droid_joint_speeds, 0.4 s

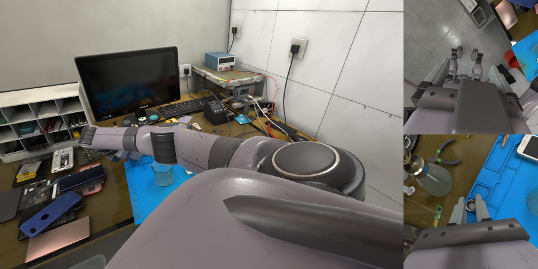R joints 69 28 -74 33 36 -85 -75, 580 -504 796, -3 -63 -78, -100 8 -2, 24. L joints 125 6 -95 77 -56 97 -109, 403 -2 1119, 0 0 -100, 0 -100 0, 94. Torso joints 335. Camera 96 -81 1279, 35 -76 -55, -91 -42 0

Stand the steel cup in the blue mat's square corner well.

[-0.04, 0.01, 0.00, 0.02, -0.01, 0.02, 0.03, 0.78, 0.00, 0.00, 0.00, 0.00, 0.00, 0.00, 0.00, 0.00, 0.000]
